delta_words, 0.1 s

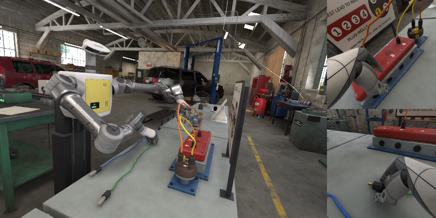R -44 445 1102, 14 83 54, 97 -1 -24, 22, tips 14 24 134, 16 77 135, 7 47 80, -11 44 71. L 143 266 1056, -11 98 -14, -73 2 68, 23, tips 14 -23 134, 16 -78 135, 7 -47 80, -11 -44 71. Base. Camera 461, 1 18 98, 100 -8 0

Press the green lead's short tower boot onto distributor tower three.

R right 0 tipaway 0 close 5t500503500i500497500m500500500r500500500 L right 0 open 1t500500500i500500500m500500500r500500500 B500500500
